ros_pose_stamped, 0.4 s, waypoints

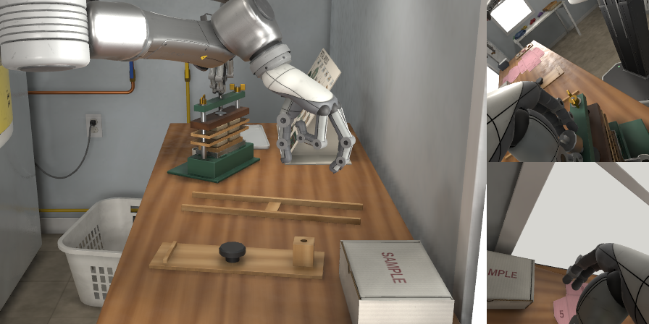R 703 -296 302, 0 0 -100, 86 -51 0, 66, tips 12 10 134, 26 92 136, 7 92 135, -11 44 71. L 546 559 234, -1 1 -100, 20 98 1, 26, tips 15 -29 134, 27 -70 135, 7 -72 135, -11 -47 60. Base. Camera 584 -1365 639, 1 95 -31, 100 -1 0
right_pose: {position: {x: 0.7030, y: -0.2956, z: 0.3017}, orientation: {x: 0.868, y: 0.496, z: 0.000, w: 0.000}}
right_gripper: {position: 0.0661}
right_thumb: {thumb_x: 0.0119, thumb_y: 0.0097, thumb_z: 0.1340}
right_index: {index_x: 0.0256, index_y: 0.0918, index_z: 0.1357}
right_middle: {middle_x: 0.0069, middle_y: 0.0922, middle_z: 0.1351}
right_ring: {ring_x: -0.0108, ring_y: 0.0436, ring_z: 0.0714}
left_pose: {position: {x: 0.5463, y: 0.5594, z: 0.2335}, orientation: {x: -0.101, y: -0.995, z: -0.003, w: 0.004}}
left_gripper: {position: 0.0263}
left_thumb: {thumb_x: 0.0150, thumb_y: -0.0287, thumb_z: 0.1338}
left_index: {index_x: 0.0265, index_y: -0.0705, index_z: 0.1353}
left_middle: {middle_x: 0.0070, middle_y: -0.0719, middle_z: 0.1352}
left_ring: {ring_x: -0.0107, ring_y: -0.0470, ring_z: 0.0601}
base: {forward: 0.0000, left: 0.0000, turn_left: 0.000}

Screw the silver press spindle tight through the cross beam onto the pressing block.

right_pose: {position: {x: 0.7027, y: -0.2958, z: 0.3018}, orientation: {x: 0.868, y: 0.496, z: 0.000, w: 0.001}}
right_thumb: {thumb_x: 0.0116, thumb_y: 0.0091, thumb_z: 0.1339}
right_middle: {middle_x: 0.0069, middle_y: 0.0923, middle_z: 0.1351}
right_ring: {ring_x: -0.0108, ring_y: 0.0439, ring_z: 0.0710}
left_pose: {position: {x: 0.5449, y: 0.5596, z: 0.2346}, orientation: {x: 0.360, y: -0.933, z: -0.001, w: 0.003}}
left_gripper: {position: 0.0396}
left_thumb: {thumb_x: 0.0139, thumb_y: -0.0228, thumb_z: 0.1338}
left_index: {index_x: 0.0255, index_y: -0.0785, index_z: 0.1353}
left_middle: {middle_x: 0.0070, middle_y: -0.0789, middle_z: 0.1352}
left_ring: {ring_x: -0.0107, ring_y: -0.0433, ring_z: 0.0682}
base: {forward: -0.0002, left: 0.0001, turn_left: 0.001}
